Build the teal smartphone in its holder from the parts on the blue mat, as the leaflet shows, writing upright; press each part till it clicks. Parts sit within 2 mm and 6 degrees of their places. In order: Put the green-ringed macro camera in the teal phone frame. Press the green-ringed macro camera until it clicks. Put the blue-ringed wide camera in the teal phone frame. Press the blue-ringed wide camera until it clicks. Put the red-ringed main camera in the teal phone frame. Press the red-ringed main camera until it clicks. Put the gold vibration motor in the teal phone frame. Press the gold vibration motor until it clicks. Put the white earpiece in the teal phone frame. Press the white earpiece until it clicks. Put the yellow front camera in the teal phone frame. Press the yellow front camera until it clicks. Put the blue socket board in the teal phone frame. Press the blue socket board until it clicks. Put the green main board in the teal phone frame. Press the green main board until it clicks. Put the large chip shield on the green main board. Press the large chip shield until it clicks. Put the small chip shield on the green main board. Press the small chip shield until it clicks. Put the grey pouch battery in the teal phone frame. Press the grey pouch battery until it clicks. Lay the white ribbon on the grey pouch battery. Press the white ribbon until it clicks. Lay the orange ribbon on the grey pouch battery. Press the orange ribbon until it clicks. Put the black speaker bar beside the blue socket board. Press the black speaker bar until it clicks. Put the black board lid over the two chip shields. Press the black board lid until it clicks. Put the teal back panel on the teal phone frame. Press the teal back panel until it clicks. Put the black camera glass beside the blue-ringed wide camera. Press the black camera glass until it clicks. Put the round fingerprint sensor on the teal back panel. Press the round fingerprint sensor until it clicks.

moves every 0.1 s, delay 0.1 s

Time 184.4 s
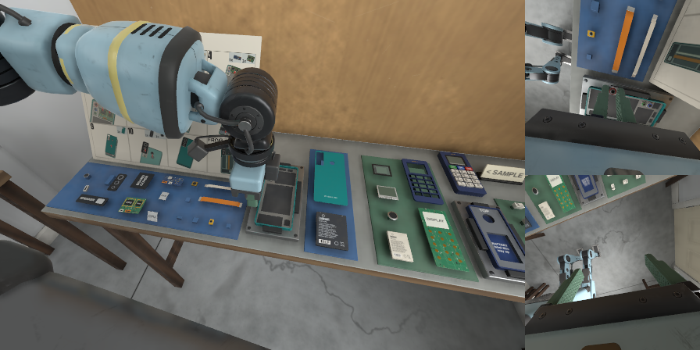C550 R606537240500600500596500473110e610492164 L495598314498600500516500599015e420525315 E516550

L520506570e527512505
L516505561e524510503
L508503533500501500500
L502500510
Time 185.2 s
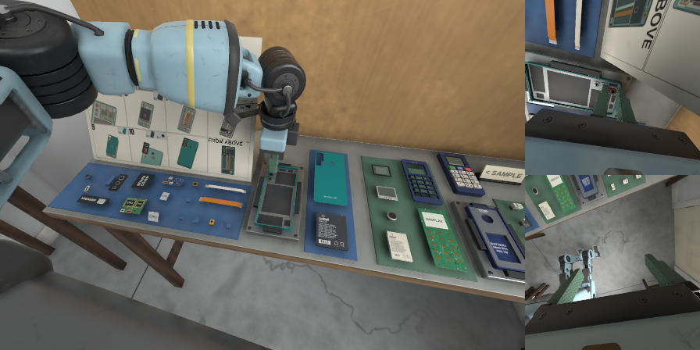C550 R606538240500600500596500473110e610492164 L504600340498600500517500599015e432530317 E516550

L500503500
L500503500
L500502500
L500502500
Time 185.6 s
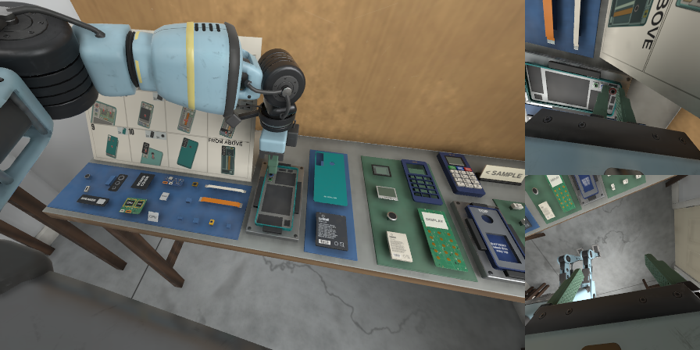C550 R606538240500600500596500473110e610492164 L504601340498600500517500599015e432531317 E516550

L500501500500500500505
hold
hold
L500498500
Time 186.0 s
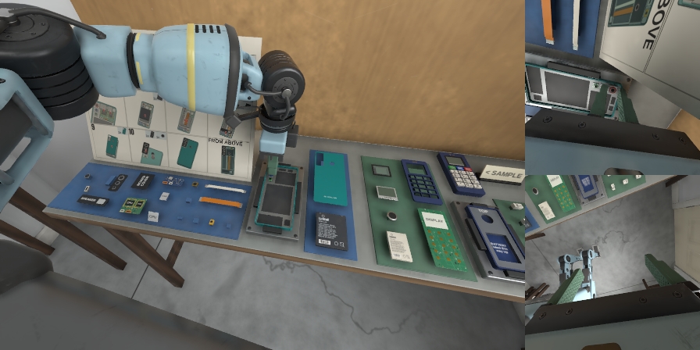C550 R606538240500600500596500473110e610492164 L504602340498600500517500599020e432531317 E516550

L500496500
hold
hold
L500500500
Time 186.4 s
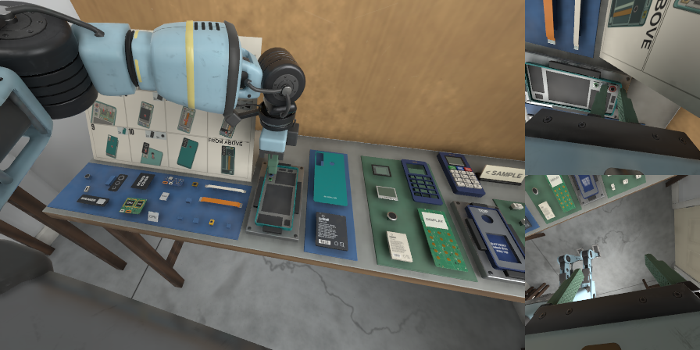C550 R606538240500600500596500473110e610492164 L504601340498600500517500599020e432530317 E516550

hold
L500500500500500500480
L501500500
L502500500499499500500
L502502500
